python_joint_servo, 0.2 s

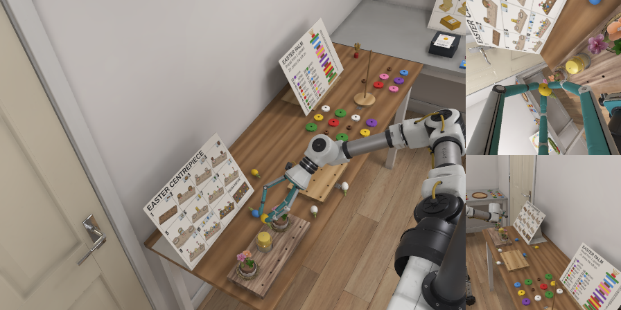R joints 59 80 -86 101 -37 38 -37, 526 -229 200, 33 75 -57, -85 -2 -52, 23, tips 0 -17 199, 16 9 199, -16 10 199. Torso joints 399. Base. Camera 21 509 1388, 45 -55 -70, -83 -55 -10
arm.servo_j([1.027, 1.389, -1.496, 1.756, -0.642, 0.658, -0.644])
arm.gripper.move(0.023)
arm.move_thumb(0.000, -0.017, 0.199)
arm.move_index(0.016, 0.009, 0.199)
arm.move_middle(-0.016, 0.010, 0.199)
torso.move(0.399)
base.move(0.000, 0.000, 0.000)

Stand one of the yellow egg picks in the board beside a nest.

arm.servo_j([0.830, 1.378, -1.397, 1.852, -0.492, 0.545, -1.167])
arm.gripper.move(0.008)
arm.move_thumb(0.000, -0.011, 0.197)
arm.move_index(0.005, 0.003, 0.195)
arm.move_middle(-0.005, 0.005, 0.196)
